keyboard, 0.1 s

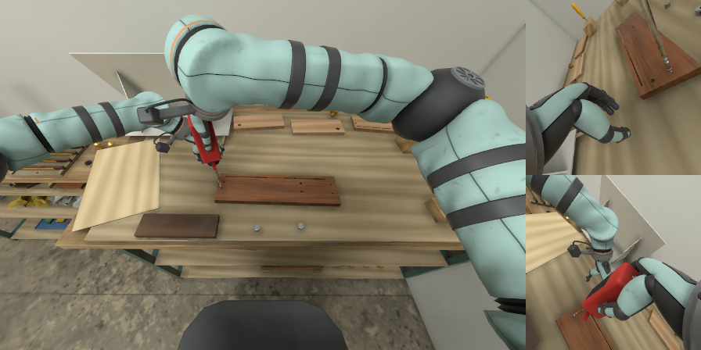R -122 255 298, -11 99 -2, -35 -2 94, 35, tips 11 15 104, 15 63 105, 1 63 105. L -167 428 401, -2 100 -5, -95 -3 -31, 34, tips 13 -16 105, 18 -62 105, 4 -63 105. Base. Head 0 42. Camera 482, 0 79 62, 100 0 0

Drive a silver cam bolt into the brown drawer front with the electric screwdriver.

R> f1 x15
